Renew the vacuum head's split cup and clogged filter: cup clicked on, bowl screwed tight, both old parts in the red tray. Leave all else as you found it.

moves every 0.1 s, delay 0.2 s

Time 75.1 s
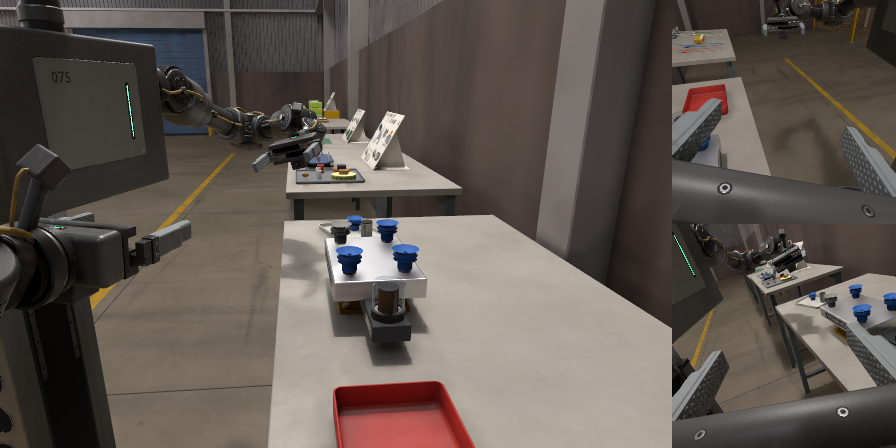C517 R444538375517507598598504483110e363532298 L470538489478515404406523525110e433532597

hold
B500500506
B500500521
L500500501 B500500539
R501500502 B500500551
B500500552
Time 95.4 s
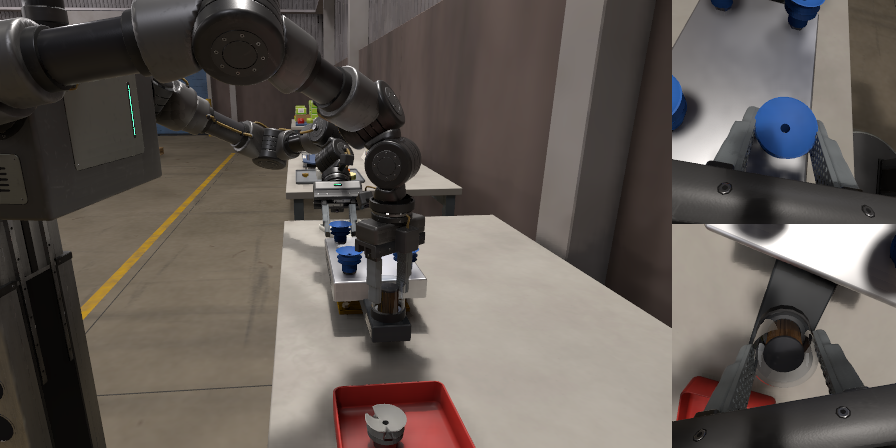C517 R522582419500600499577501563053e473483390 L502576485506564424400500492045e453542577

R499501502501502500514 L500499499500500500515
R499501502501506500510
R499501502501524500500
R499501502500543500500
R501500500500555500500
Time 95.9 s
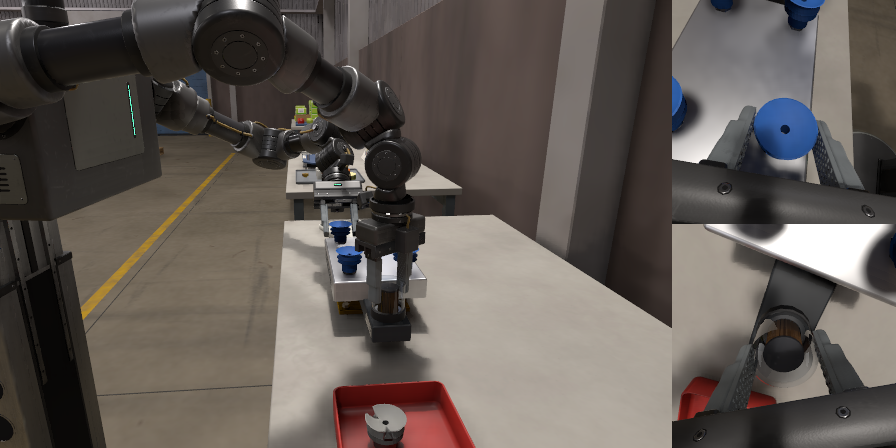C517 R522582419500600500579500561054e473483390 L502576484506564424400500492059e453542577

R500500500500558500500
R501499499500558500500
R500500499500558500500
R500500500500558500500
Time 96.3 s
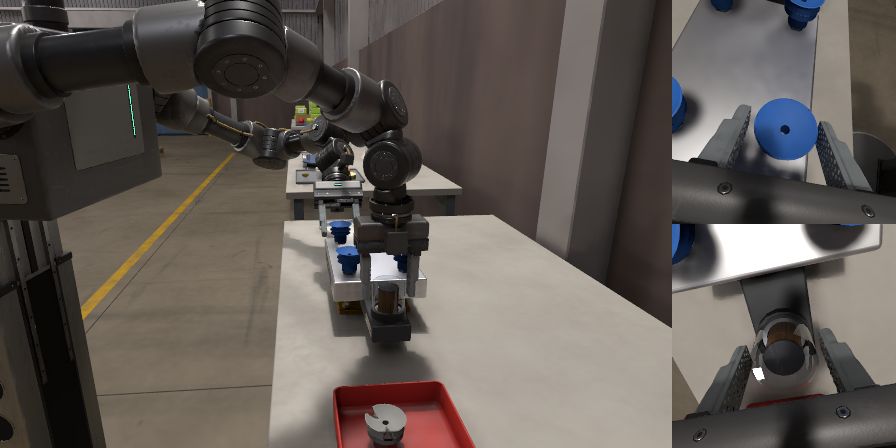C517 R522582420500600500600500502063e474488388 L503576485506564424400500492060e453542577

R499500500500558500500 L500498501
R500500500499558501500e501508501 L499489506
R500500500500559501500e500501502 L499479511
R499500500500559500500 L501472518500496500500
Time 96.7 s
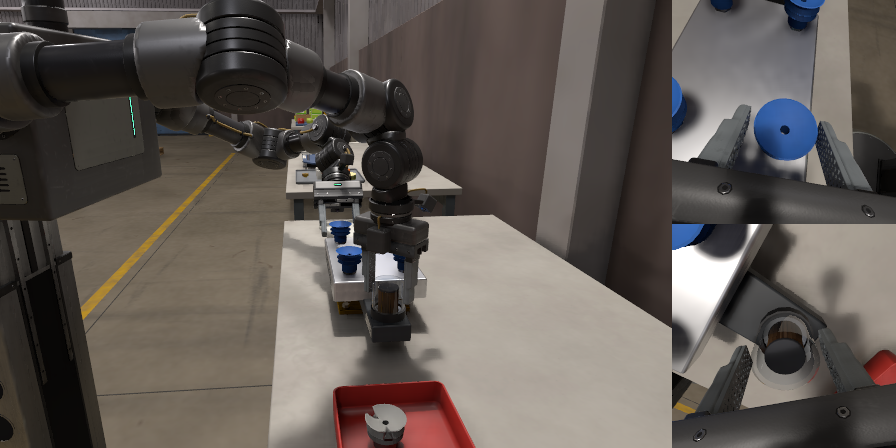C517 R522582420500600500573500432063e474493386 L502576485506564424400500492060e453542577

R499499500500558500500e500500498 L505473522500492500500
R499500500500558500500e500498500 L509486526501486501500
R500500500500558501500 L512501528501481501500
R500501500500558501500e500501500 L512512530501479501500
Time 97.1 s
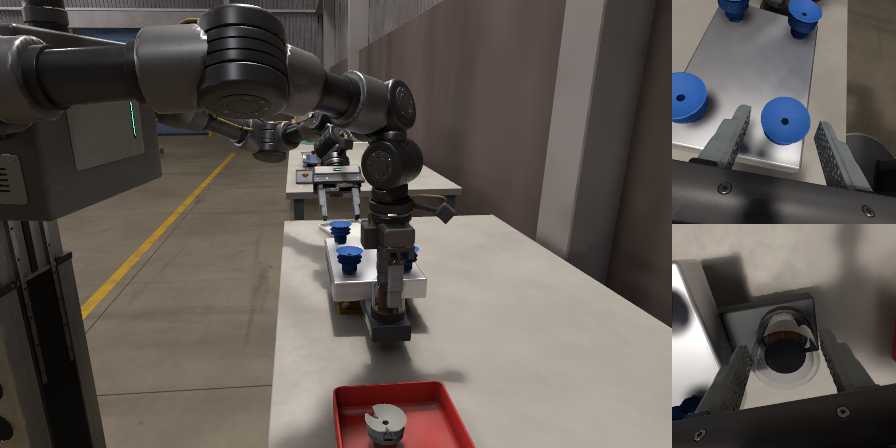C517 R521582420500600500505500400063e474494385 L503567491510564424401500487060e451537582

R500500500500559501500e500501500 L513514531500478500500
R500499500499558500500e500499500 L512513531501478500500
R500499500500559500500e500499500 L511512531501478500500
R500500499500558500500e500499500 L510512532501478500500
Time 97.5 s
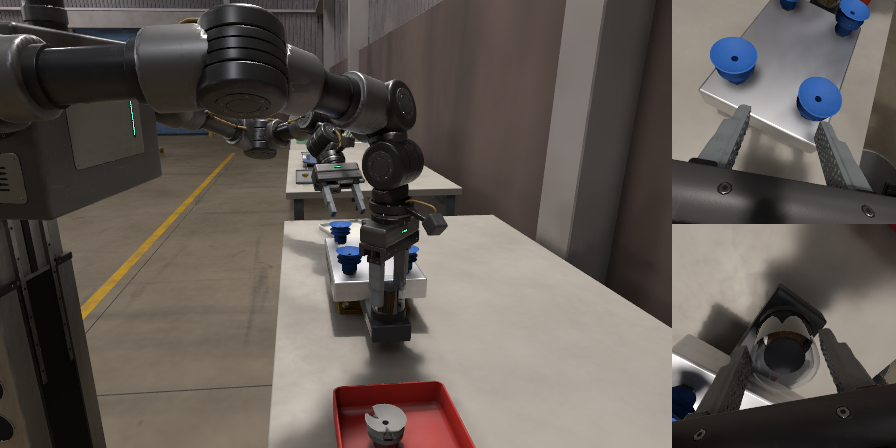C517 R522582420500600500434500425063e474494386 L508569502528565430408499462060e443537589

R500500499500558501500e500497500 L510511533500478500500
R500501500500559501500 L510511535500478500500
R500500501500559501500e500501501 L509510535500478500500
R500499500500559500500e500499499 L508509536501478500500
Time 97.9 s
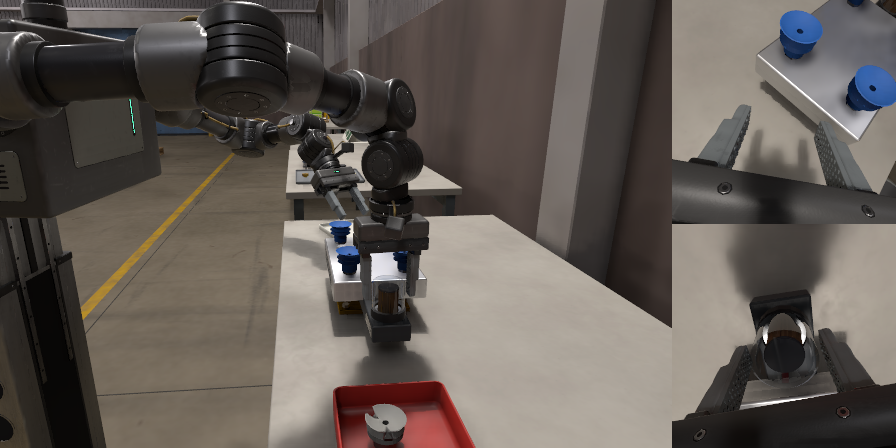C517 R522582420500600500400500493063e474493386 L512574514547566442423499437060e433536595

R499500499500558500500e499499501 L506510536501478500500
R499500500500558500500e500500499 L505509537501478500500
R500500500500558501500e500499501 L504509537500478500500
R500499500500558501500 L504507538500478499500
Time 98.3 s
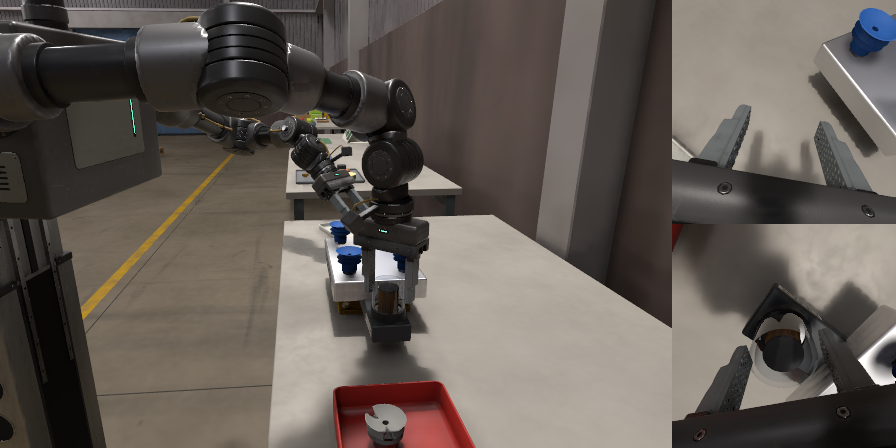C517 R522582420500600500424500565063e474494386 L515578528562567458444499417060e426535599

R500500500500555500500e500505499 L503507538500478499500
R500500500500538500500 L502506539501478499500
R500500499 L501505538501478499500
L500504536500479498500
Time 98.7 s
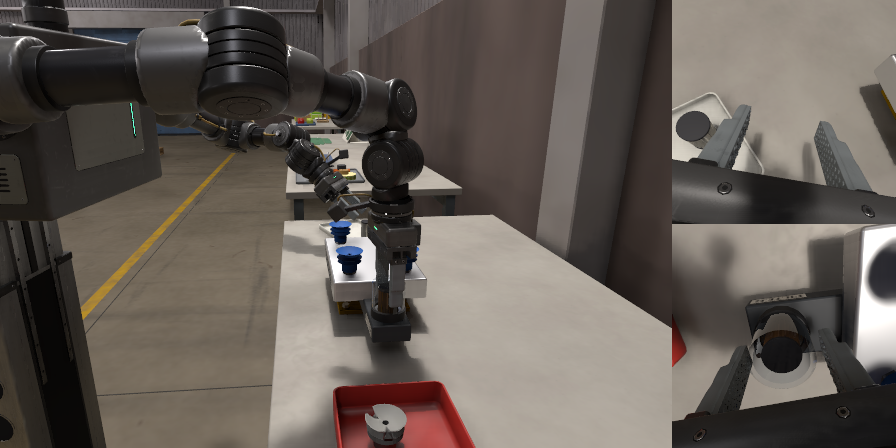C517 R522582420500600500489500599063e474495386 L516581543571566477470499405060e420534602

L499504534500481498500
L499503528500485499500
L499502519501489499500
L500501510500493499500
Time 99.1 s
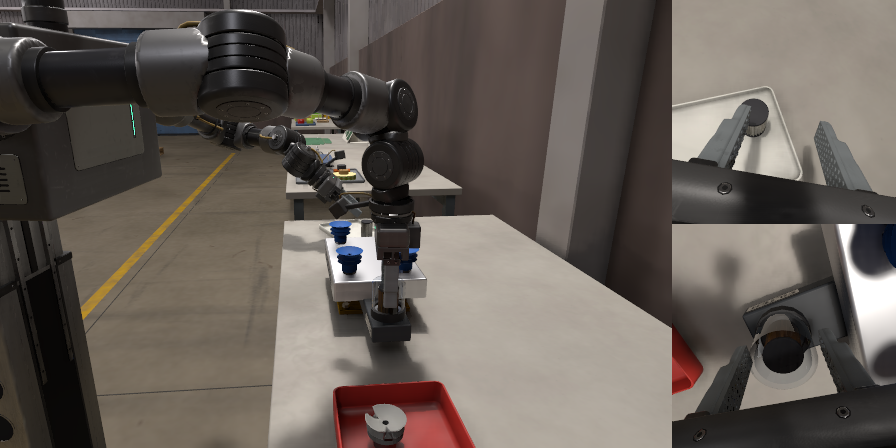C517 R522582420500600500504500600063e474495386 L516583557576565498498500400060e417532604

hold
hold
hold
R500500500500499500460 L504507500501500500485
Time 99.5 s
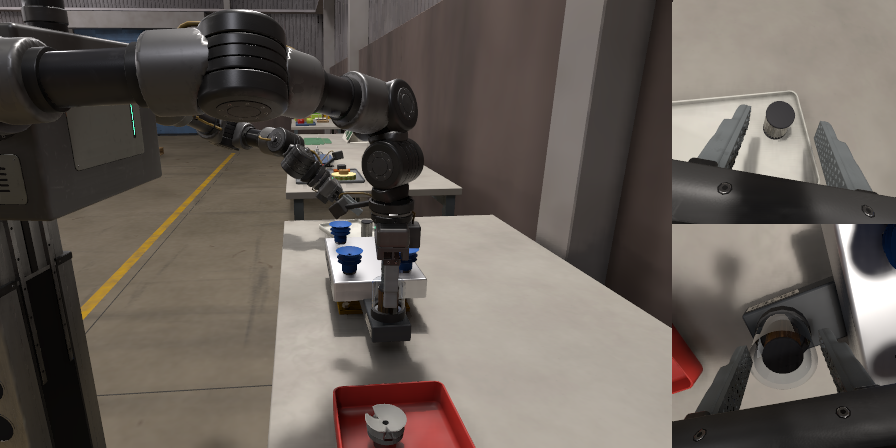C517 R522582420500600500504500600063e474495386 L516583562577564506508499400060e416532604

R500500500500494500460 L509515501
R500500500500476500460 L514523502
R500500501500457500460 L515523502
R500500501500445500490 L513521501
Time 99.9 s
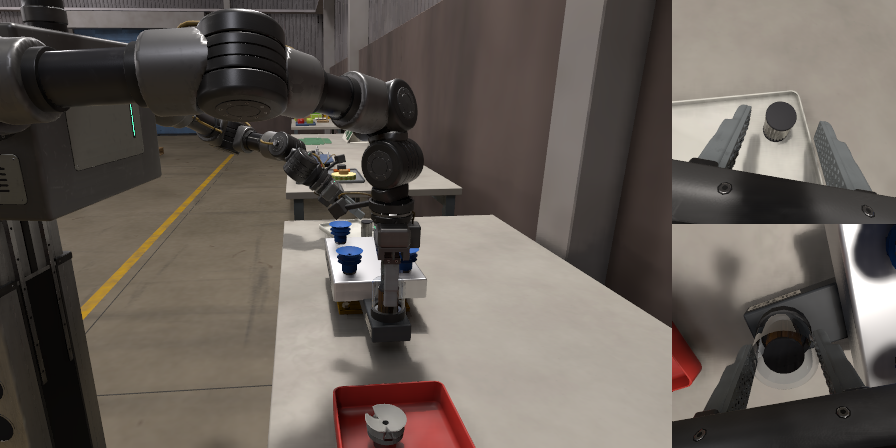C517 R522582420500600500499500600053e474495386 L518587562576564507508500400053e416535603

R500500501500442500490 L510516501
R500500501500442499490e498483503 L508513501500500500500
R500500501501442499500 L507511500
R500500501500441500500 L505508500
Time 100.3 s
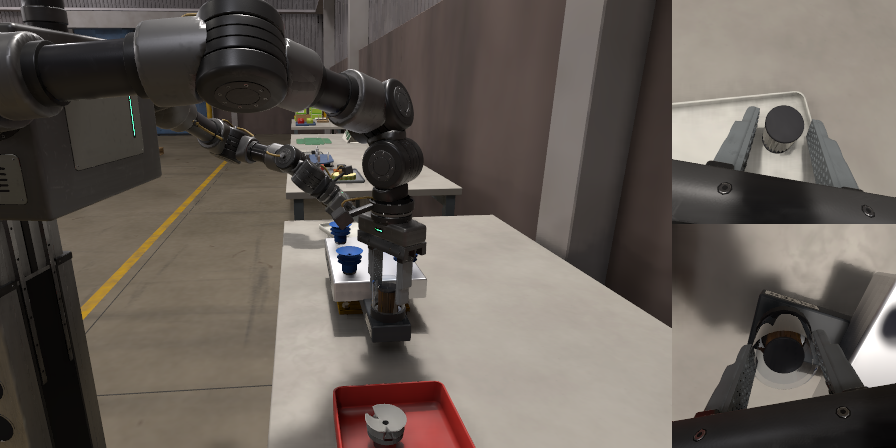C517 R522582420500600500434500576053e474492387 L523594563576564507508500400045e418541600

R500500501500441500500e499492503
R500500501500442500500e500498501
R500500501500442499500e500499499
R500500501500442499500e500500499
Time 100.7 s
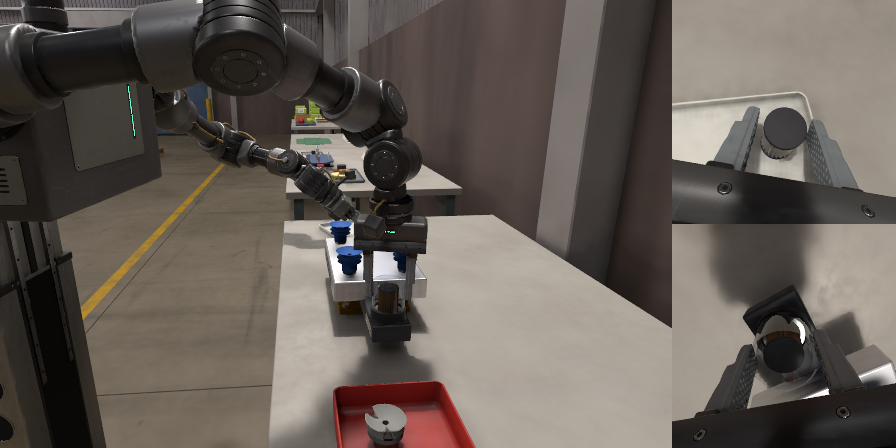C517 R522582420500600500400500508053e473486388 L525597563576564507508500400045e419544598

R500500501500442499500e500500500
R500500501501442499500e500500499
R500500501501442499500e500500498
R500500501501442499500e500500498
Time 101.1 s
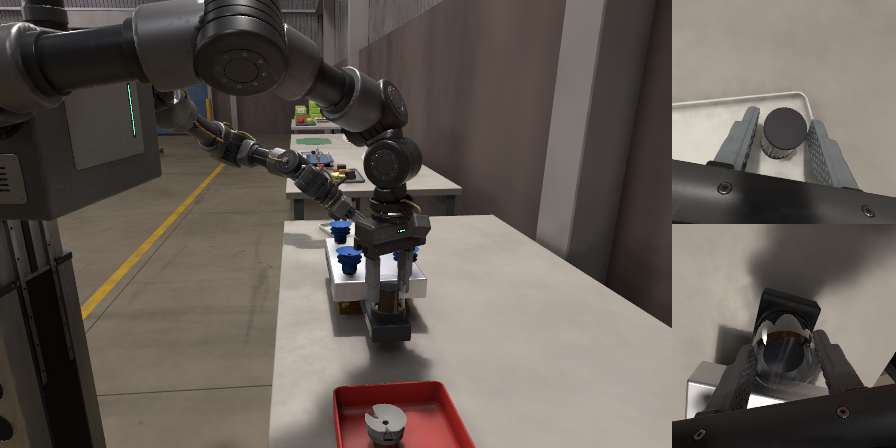C517 R522582420499600499423499436053e474486389 L524597563576564507508500400045e419544598

R500500501501441499500e500500496
R500499501501441499500e500500497
R500499501501441500500e500501497
R500499501501442500500e500501497
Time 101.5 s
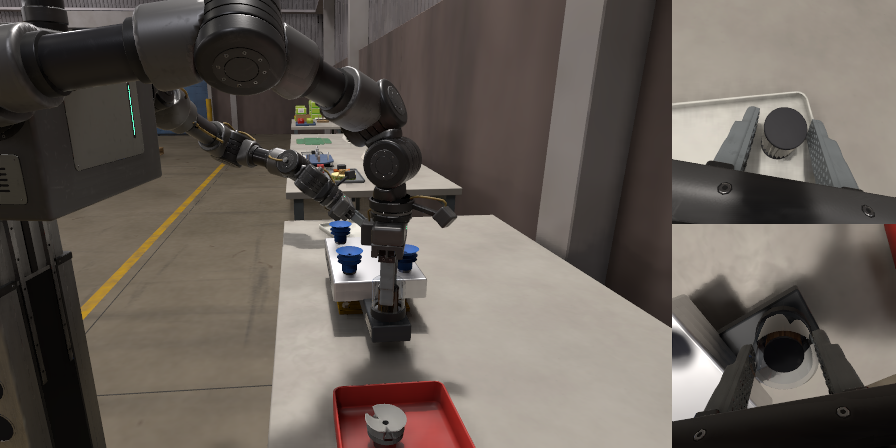C517 R522581420500600499490499401053e473486389 L524597563576564507508500400045e419544598

R500499501501442500500e500500498
R500499501501442500500e500500498
R500499501501442500500e500500498
R500499501501442500500e500500498
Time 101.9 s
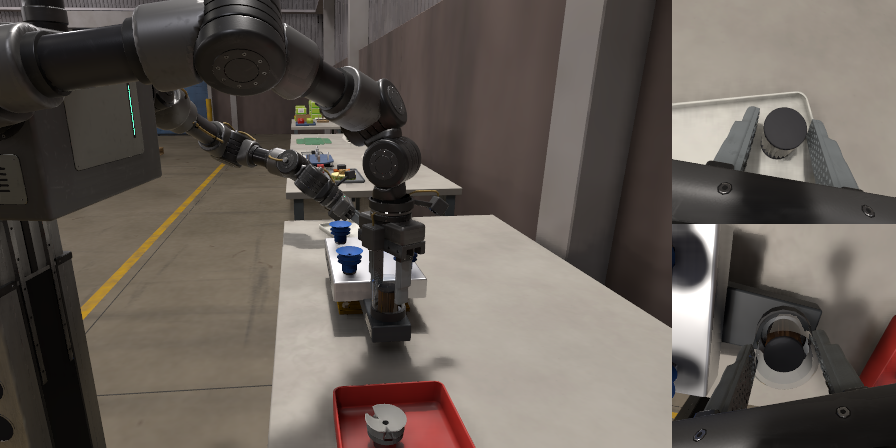C517 R522581420500600499562499422053e473486389 L524597563576564507508500400045e419544598

R500499501501442500500e500499499
R500499501501442500500e500500499
R500499501501442501500e500501499
R500499501501442500500
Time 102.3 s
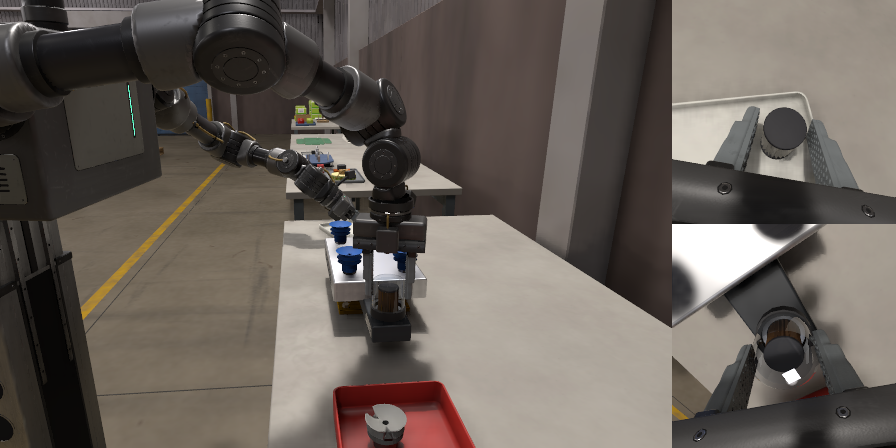C517 R522581420501600499599499487053e473486388 L524597563576564507508500400045e419544598

R500499501500445500500 L500499501
R500500501500463500500
hold
R500500501500497500500
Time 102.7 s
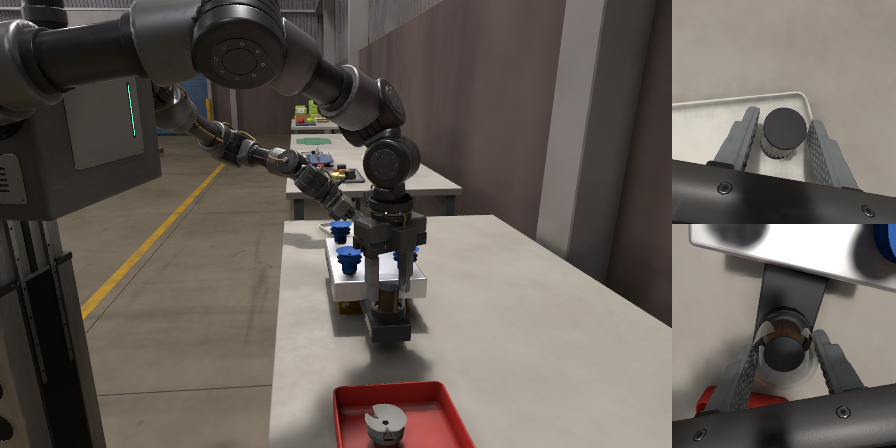C517 R522581420500600500582500557053e473484389 L524597563576564507508500400045e419544598

hold
hold
R500500501500502500514 L500500500500500500460
R500500501500507500510 L500500500500500500460
R500500501500525500500 L500500500500500500460
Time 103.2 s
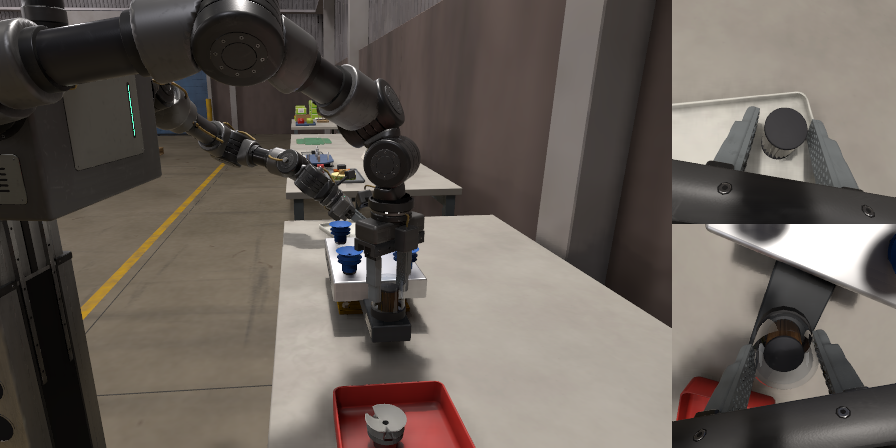C517 R522581420500600500578500563053e473483389 L524597563576564507508500400045e419544598

R500500500500544500500 L500500500500500500490
R500500499500556501500 L500500500500500500490
R500500499500559501500 L500500500500500500490
R500499499500559500500
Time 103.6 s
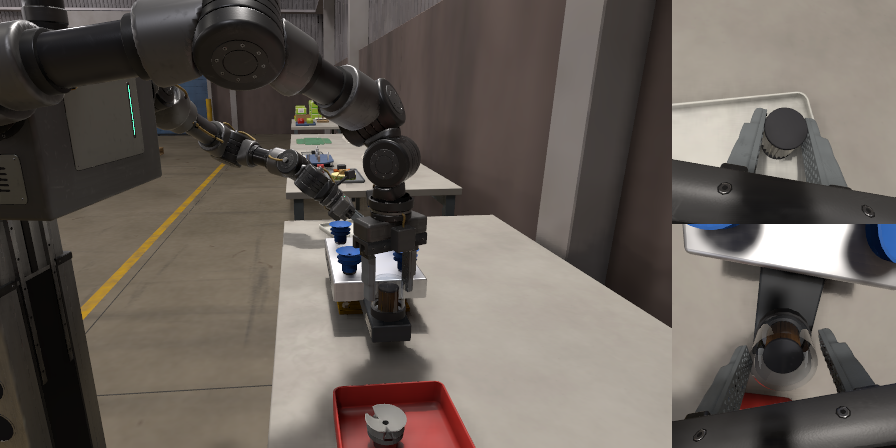C517 R522581420500600500592500538063e473485388 L524597563576564507508500400033e419544598

R499500499500559500500
R500500500500559500500
R500500500500559501500e501510499 L500498500
R500500500500559501500e500503503 L499490500
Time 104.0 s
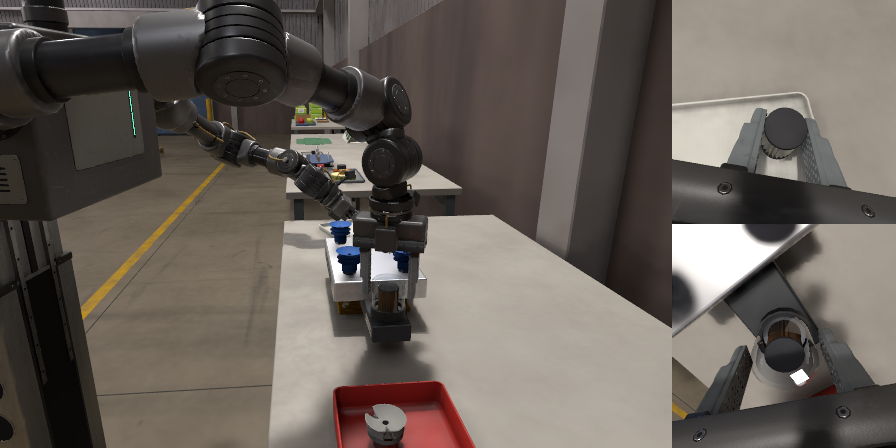C517 R522581420500600500592500462063e474490386 L524597563576564507508500400033e419544598

R500500499499559501500 L498479499
R500499500499559500500e500499502 L497465496500501500500
R499500500500559500500e500498498 L496458491500503500500
R499500500500559500500 L496459475500506500500
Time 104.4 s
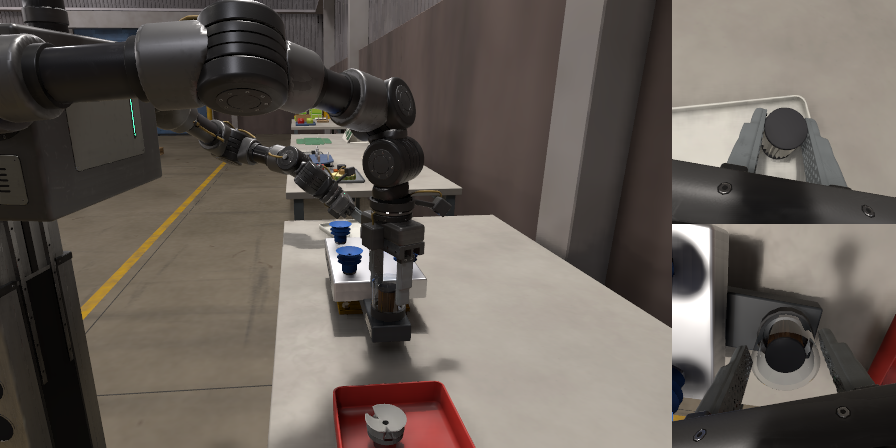C517 R522581420500600500539500408063e474493386 L524594563576564507508500400033e419542599

R500500499500559500500e500501499 L496467459500510501500
R500500499500559500500e500500499 L498474447500513501500
R500500499500559501500e500498499 L499478443500514500500
R500500500500559501500e500501502 L498480442500515500500
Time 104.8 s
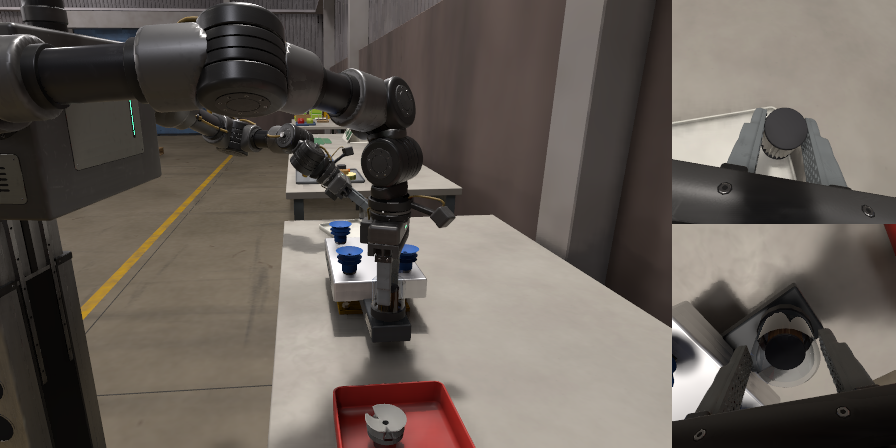C517 R521581420500600500462500407063e474494386 L523579555577564501501500400033e423536600

R500500500500559500500e500500500 L497480441500515500500
R500499500500559500500e500499499 L498479442500515500500
R500500500500559500500e500500499 L498480442500514500500
R500501500500559501500e500500501 L497480442500514501500
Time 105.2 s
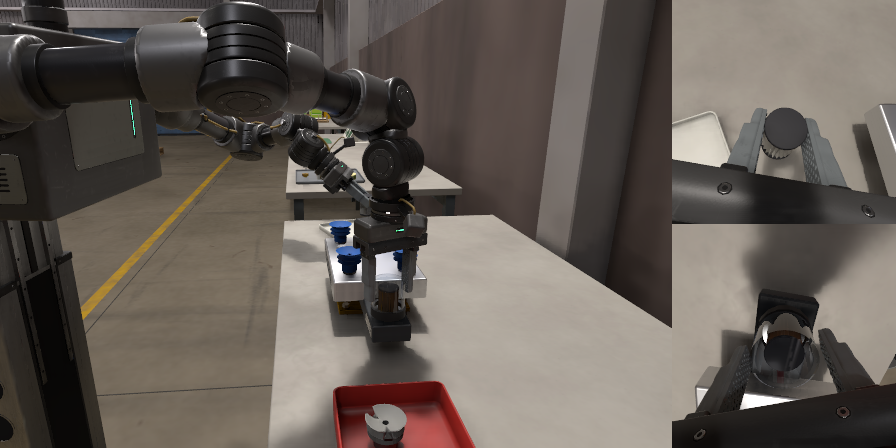C517 R522581420500600500408500462063e474493386 L522571533576564487482501402033e434539594

R500500500500559501500e500501500 L497480443500514501500e540488475
R500499500500559500500e500500500 L497479443500515500500e537478478
R499500500500559500500e500499499 L497480443500515500500e535473479
R499500500500559500500e500498500 L496480445499514500500e532475478
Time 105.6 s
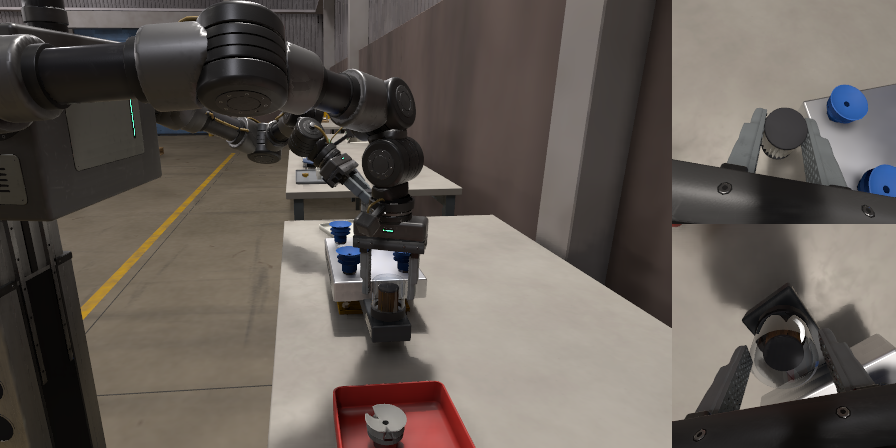C517 R522581420500600500408500538063e474493386 L521563511572564473464501407033e449538583

R500499499500559501500e500500500 L497482451499512500500e528477477
R500500500500559501500e500501500 L497486462500510500500e522479481
R500500500500555500500 L498490473500507500500
R500500501500537500500 L499494485500504500500
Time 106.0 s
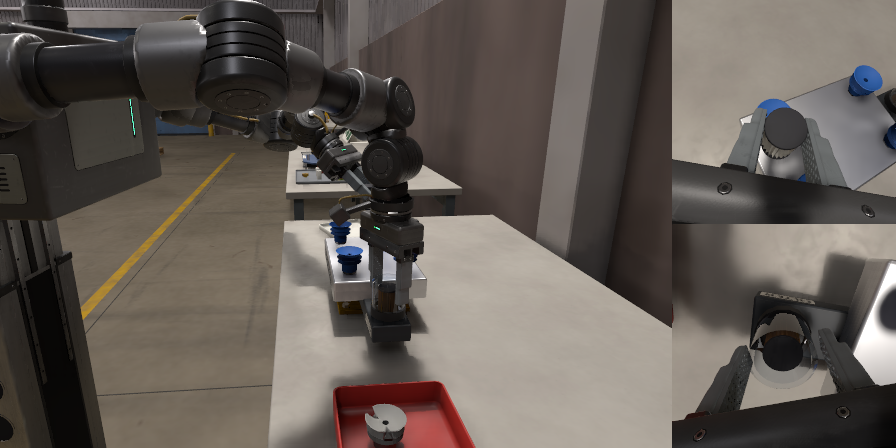C517 R522581420500600500461500592063e474493386 L520556490566564460448501415033e462528575

R500499500500517500500
R499500500
hold
hold
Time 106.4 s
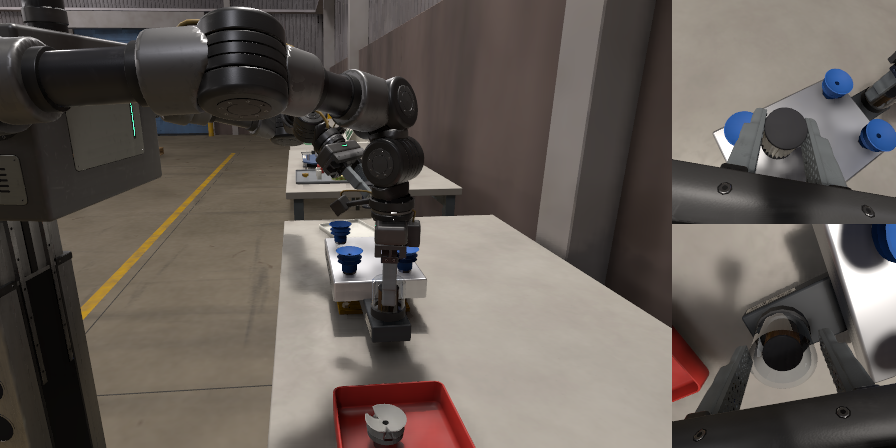C517 R522581420500600500513500599063e474495386 L520553482563564456442501418033e466525571

R500500500500498500460
R500500500500493500460
R500499500500476500460e500493501
R500499500500457500460
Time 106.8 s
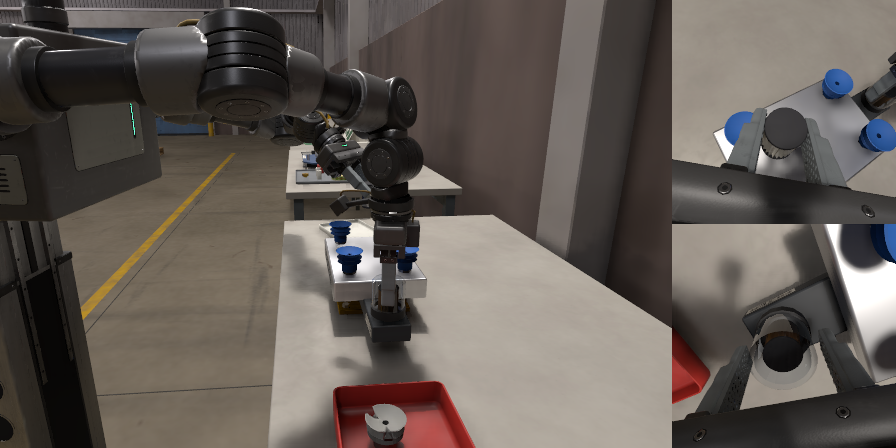C517 R522581420500600500513500599063e474495385 L520553483563564456442501418033e466525571

R500499501500444500490
R500499501501441500490e498483503
R500499501501440500490
R500499501501440500500
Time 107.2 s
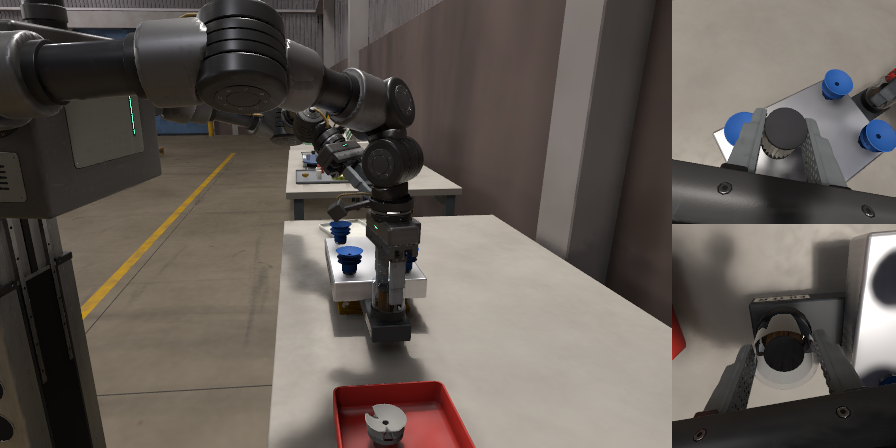C517 R522581420500600500466500594053e474492386 L520553483563564456442501418033e466525571

R500499501501441500500e499492503
R500499501501441500500e499495499
R500498501501441500500e500499500
R500498501501441500500
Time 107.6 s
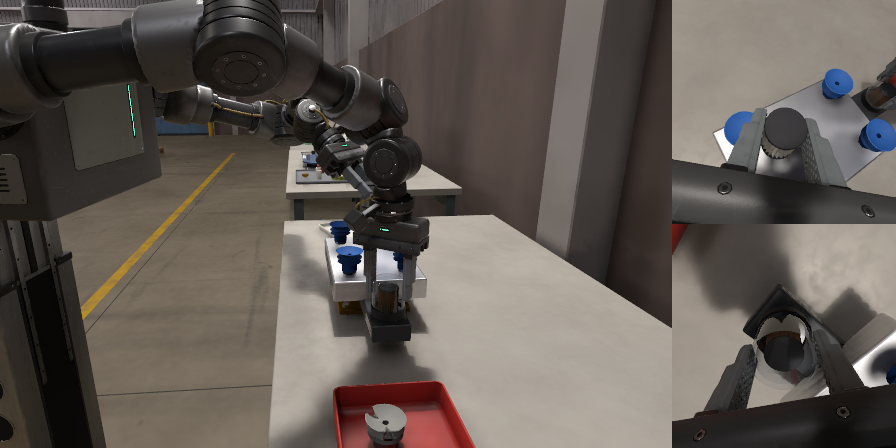C517 R522581420500600500409500542053e473486388 L520553483563564456442501418033e466525571

R500498501501440500500e500500499
R500498501501440500500e500502498
R500498501501441500500e500502497
R500498501501441500500e500500499
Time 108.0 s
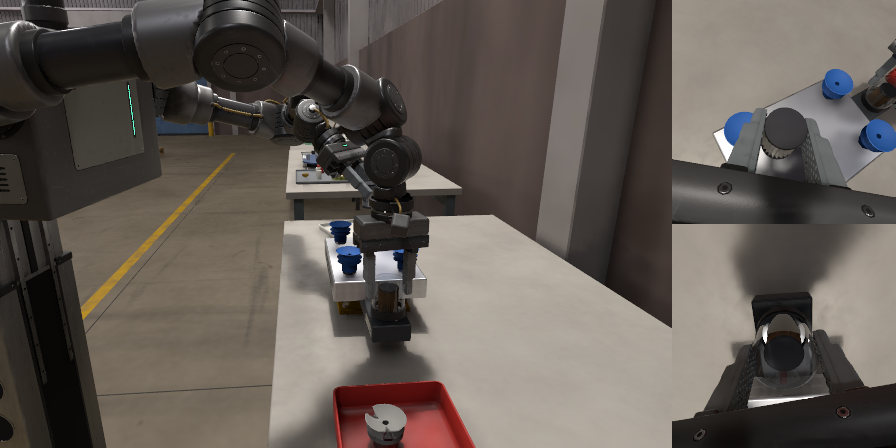C517 R522581420500600499406500465053e473485389 L520553483563564456442501418033e466525571

R500498501501441500500
R500498501501441500500e500499499
R500498501501441500500e500500498
R500497501501441500500e500500497
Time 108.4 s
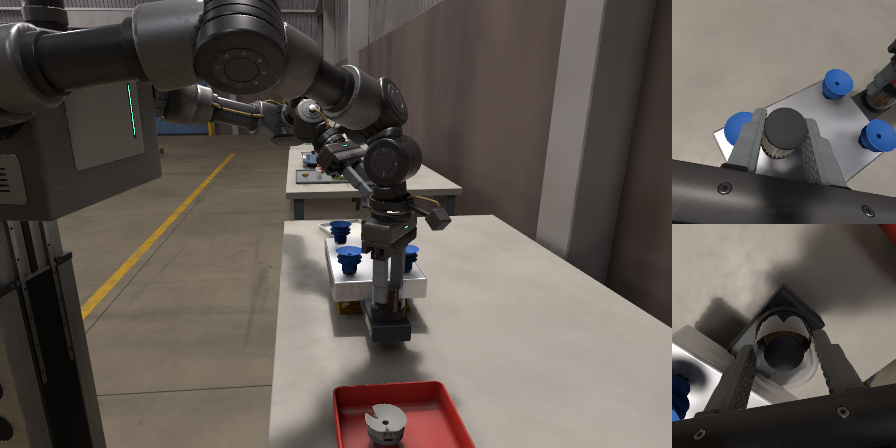C517 R522581420500600499458499409053e473486389 L520553483563564456442501418033e466525571

R500497501501441500500e499497498
R500497501501441500500e500500499
R500497501501441500500e500500498
R500497501501441500500
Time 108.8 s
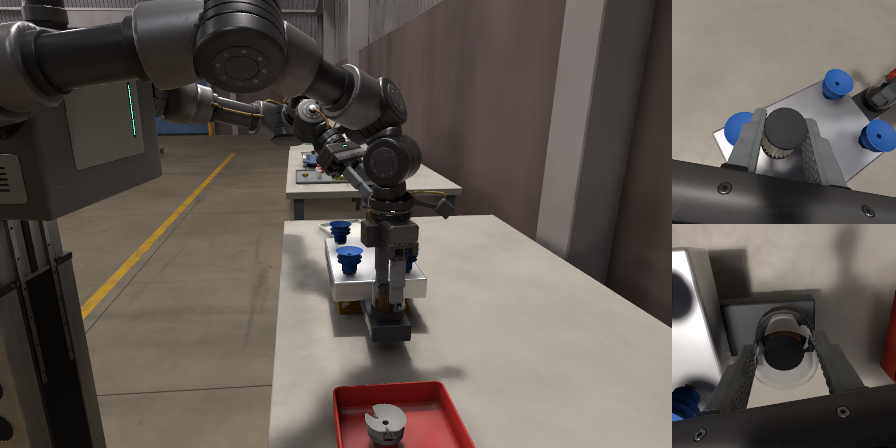C517 R522581420500600499535499406053e473485389 L520553483563564456442501418033e466525571

R500497501501441500500e499496498
R500497501501441500500e500500498
R500497501501441500500e500500498
R500497501501440500500e499495499
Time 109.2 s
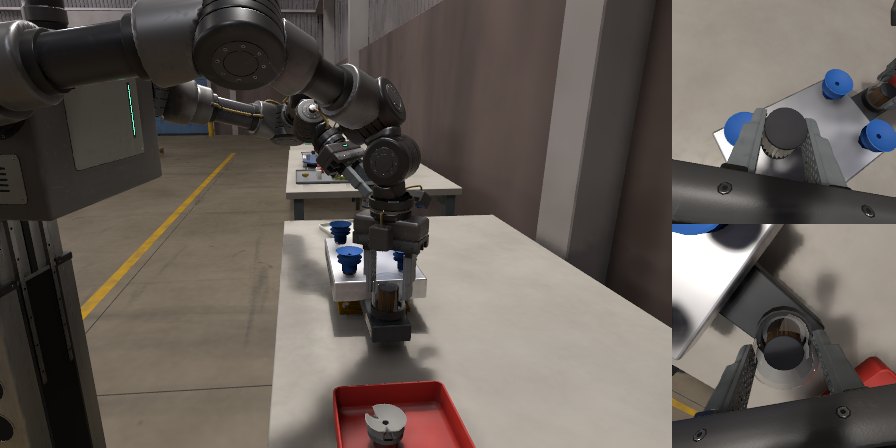C517 R522581420500600499591499458053e473485389 L520553483563564456442501418033e466525571

R500497501501440500500
R500496501501444500500
R500497501500463500500
R500497501500483500500
